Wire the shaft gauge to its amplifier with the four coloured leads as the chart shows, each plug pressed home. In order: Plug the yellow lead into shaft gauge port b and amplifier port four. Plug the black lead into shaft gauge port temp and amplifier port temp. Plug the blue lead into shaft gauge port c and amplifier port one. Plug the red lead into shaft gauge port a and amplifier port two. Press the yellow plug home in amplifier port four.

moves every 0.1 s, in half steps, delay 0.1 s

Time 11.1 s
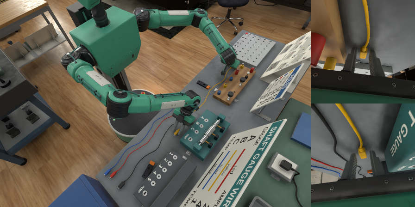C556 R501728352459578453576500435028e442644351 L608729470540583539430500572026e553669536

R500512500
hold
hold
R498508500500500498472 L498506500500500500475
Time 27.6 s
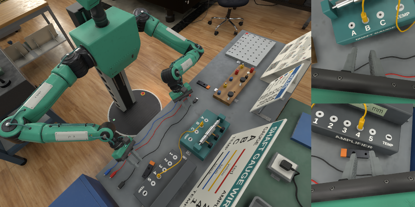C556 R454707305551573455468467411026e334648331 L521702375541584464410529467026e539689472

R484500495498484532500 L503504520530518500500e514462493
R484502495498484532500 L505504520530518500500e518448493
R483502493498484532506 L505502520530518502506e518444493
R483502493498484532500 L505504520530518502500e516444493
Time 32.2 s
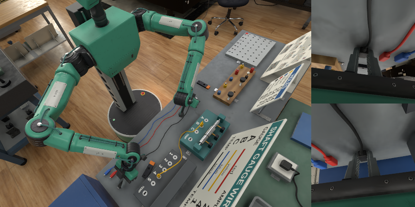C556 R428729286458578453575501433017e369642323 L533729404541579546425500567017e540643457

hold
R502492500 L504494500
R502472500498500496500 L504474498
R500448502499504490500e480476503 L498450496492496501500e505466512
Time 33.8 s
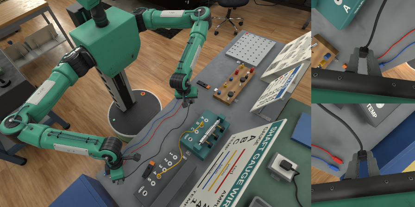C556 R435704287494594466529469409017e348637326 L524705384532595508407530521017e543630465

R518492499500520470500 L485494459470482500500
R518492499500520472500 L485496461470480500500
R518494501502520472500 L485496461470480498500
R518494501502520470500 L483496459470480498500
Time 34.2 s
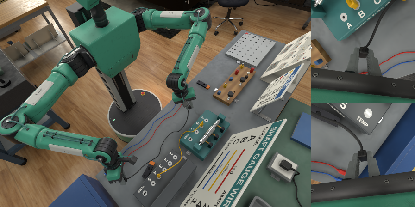C556 R439704286510594467507466406017e344639327 L521704375533594491405533499017e542631463

R516494499502520470500 L483494459470480498500
R516492499502522470500 L485494459470480498500
R518492499500522470500 L487496459470480498500e491506485
R520494499500520470500 L487496459470482498500
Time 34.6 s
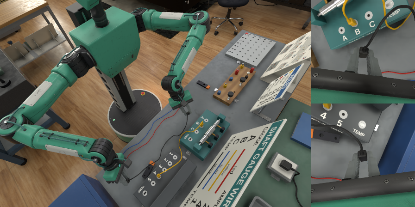C556 R443703285524591466486468406017e339642329 L518703366536591478407531479017e541633460

R518496497502520470500 L489494461470482498500
R518496495502520470500 L489496461470480498500
R520494495500520470500 L489498459470480498500
R520496495500520470500 L493498458470480498500
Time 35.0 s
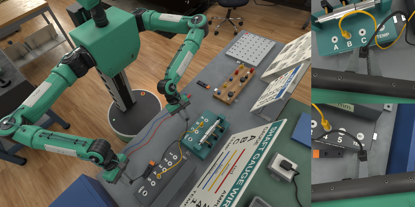C556 R448702284539583461462476411017e336644330 L515703355542583462413524456017e538635456

R522498492502520472500e500502500 L495498458470480498500
R525502488502520472500 L499500458470480498500e480522471
R529506484500520470500 L505506458470482498500e480526471
R531512480500520472500 L511510457470482498500e482532475
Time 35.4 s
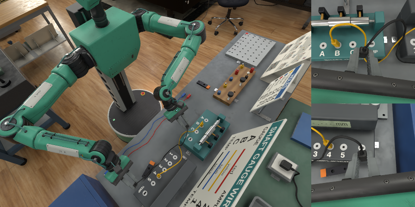C556 R453703281550573454444487418017e336645330 L514703345550572452422513439017e535639450

R531516478500518476500 L515514461474484500500e482530477
R527514482501514480500 L516510469480488499500e485526481
R519510489501510484500 L511508479486490499500
R512504493499506490500 L505502488490494499500
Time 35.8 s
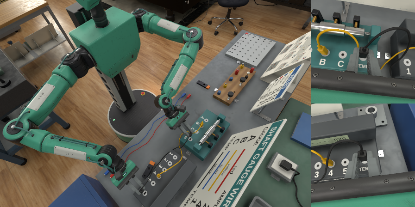C556 R459707276556565448433499426017e340649328 L517706337556563446430502429017e531645446

hold
hold
L500498504
hold
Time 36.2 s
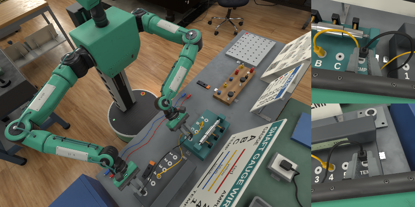C556 R460708275557563447431500427017e341650328 L518707335557561446431500428017e530647445

hold
R500508502 L498510502
R500520502 L498522502
R500522502 L498524502
R500518504 L498518504500502500500
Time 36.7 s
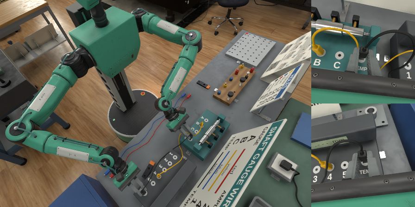C556 R460710275557563447431500427017e341651328 L518709335557562446431500428017e530649444

R498516504 L498516504
R498514502 L500516504
R500520502 L500520502
R500524502 L502526502
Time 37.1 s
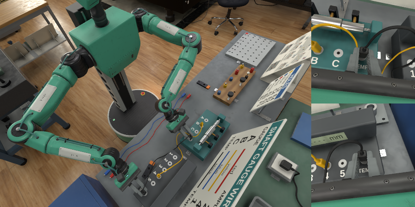C556 R460713275557562446431500427017e342652328 L517712335557561444430500429017e530651444

R500522502502500504500
hold
R500504502 L500506502e498496498
R500498502 L500498502e496492494
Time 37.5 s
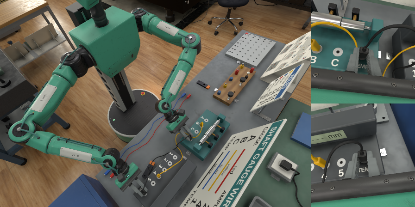C556 R460715275557562446431500427017e342653327 L517714335557560444430500428017e530652444

R500496502
hold
L500496504
hold
R500496502500500500513 L500496504500500500513
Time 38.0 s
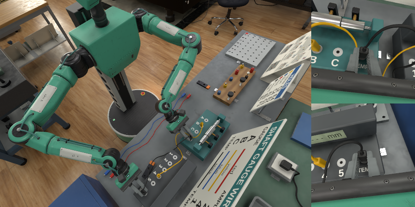C556 R460715275556563447431500427017e342653327 L517714335557562445430500428017e530651444

L500498502
hold
hold
hold
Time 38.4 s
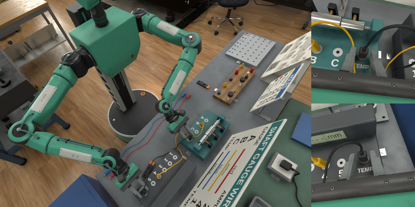C556 R460715275556563447431500427030e342652327 L517714335556562445430500428030e530651444

L500498504
R498496504 L498496506
R487486515 L489486515
R476472526 L476472526
R462458537500498502500 L465460539502500500500
R455452545498496506500 L459454549506504500500
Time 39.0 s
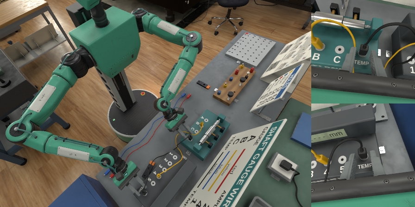C556 R458712278556563447431500427030e339652329 L515711338556562445430500429030e531649445

R455458545499490514500 L464460553514510501500e511458515
R461470541500482524500e471482514 L472472552524516500500e511454517
R466480532500480528500 L479480550528520500500e511464517
R470484528500480528500 L483486545530520502500e511472517
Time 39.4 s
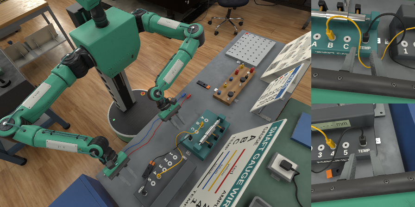C556 R448704287553569451438493422030e328649333 L507703349553567448425508434030e534641449

R472490528498478530500 L489492545530520502500e511472519
R472494524498480530500 L495494542528520502500e511478519
R475498520500480528500 L497498542528520502500
R477500520500480528500 L499500544530520502500
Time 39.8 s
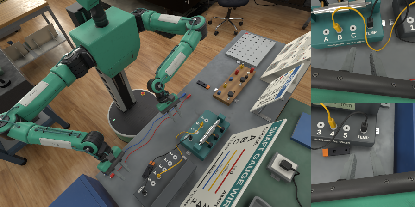C556 R441701292544579458454480413030e326646334 L504701358544578456416520450030e537634454

R477502518500480528500 L501502542530520500500
R479502517498480528500 L503502542528520500500
R479502517498480530500 L503504542528520502500
R477504518500480530500 L505504542530520502500
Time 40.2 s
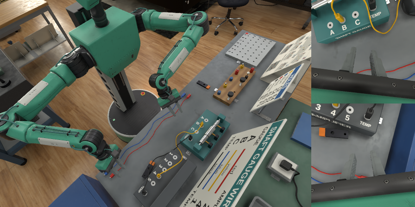C556 R436702296533587464474472408030e327645334 L504701367538587468409529470030e539631458

R479504515500480528500 L505504542530520500500
R479504513498480528493 L505504544528520500494e503490508
R479504513498480528500 L507506544528520502500e503490508
R479504513498480528500 L507504542528520502500
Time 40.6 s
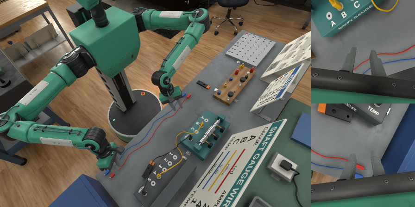C556 R431703298518593468496468405027e329643333 L506703376533593482406532492024e540629460

R479504513500480528500 L507504542528520500500
R479504513500480530500 L507506542530520500500
R479504513498480530500 L507506542528520500500
R481504513498480528500 L507506542528520500500
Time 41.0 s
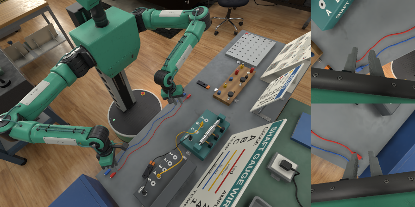C556 R426705301502595469518469407023e333642331 L507704385531595498406531514024e541628462

R481504513498480528500 L509506541528520500500
R479506513498480528500 L507506542528518502500
R479510512500480528500e524490492 L507508542530518502500
R481510511500480528500 L507510540530520500500
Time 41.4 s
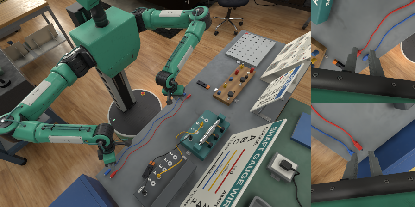C556 R422706303489594467536473411023e337641330 L509706392532594511409527532024e541628462

R481512511498480528500 L507512538528520500500
R481514513498480528500 L506516536528520500500
R481520511498480530500 L504522536528520500500e491508483
R481524511500480528500 L504524532528520500500
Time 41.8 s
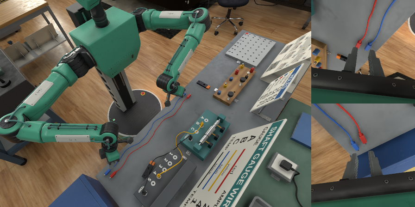C556 R417709305472589463557484419023e341640328 L511709401535589529417515553024e540630461

R485524511500482524500 L504524528526518500500
R487520509500484522500 L502522526522516500500
R490514507499488516500 L501516520516512501500
R492508507499494510500 L501510514510506501500
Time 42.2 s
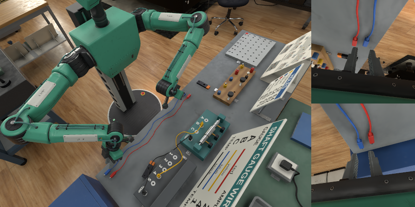C556 R414715307461582458570497429023e346640327 L511715407539583540425503566024e538632457

R496504504498498506500 L501504508504502500500
L500500504
R500498502500500500500
hold
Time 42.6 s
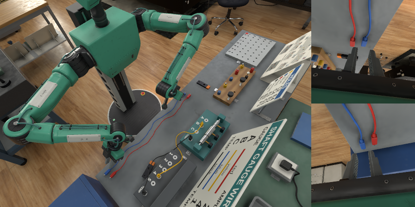C556 R413716307458580457572500431023e348641326 L512717409540581543427500569024e538633456

R498498502 L502500504
R489510493 L509510515
R481524481500498500500 L518524529
R476534476 L524534534
R477538480 L524538532
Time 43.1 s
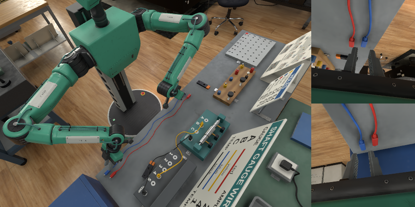C556 R411719305459580457573500431023e346642327 L514719412541581543427500569024e540635458

R485534487 L515538521e509516509
R496528496 L505532510
R498520502 L500522504
R500514504 L500514502
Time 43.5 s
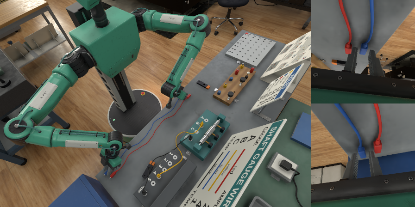C556 R407727302459580456573500431023e345645327 L517728416540581543427500569024e542638461

Re510496497 L498506502
hold
hold
R500506504500500500477 L500506502500500502476
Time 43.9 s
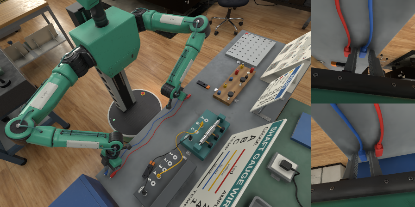C556 R407729302459580456573500431023e346645326 L517729416541581543427500569023e542639460

hold
L500506502498500500500
hold
hold
